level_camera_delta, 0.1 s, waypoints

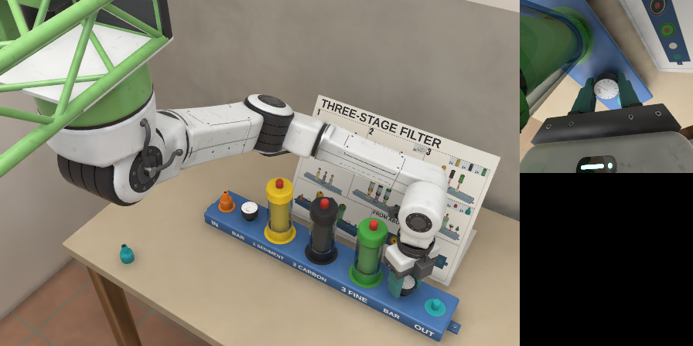R 268 943 678, 0 100 -1, 90 0 44, 40. Base. Camera 1002, -2 68 74, 100 3 0

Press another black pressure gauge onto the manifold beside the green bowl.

R500517500501499500489 B500500500
